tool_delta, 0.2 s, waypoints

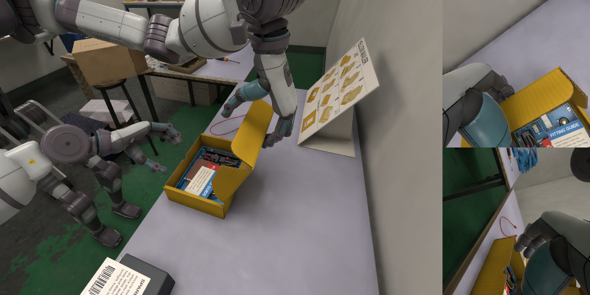R -184 431 422, 69 72 -4, 26 -20 95, 81, tips 21 7 153, 30 109 154, 6 108 154. L 48 291 367, -49 85 21, -79 -53 30, 94, tips 21 -1 153, 30 -115 154, 6 -115 154. Base. Camera 533, -4 70 72, 100 5 0

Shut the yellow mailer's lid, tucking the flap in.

R530490544499498500501t500501500i500500500m500500500 L498567532496501500473t501480501i500513501m500507500 B499499500
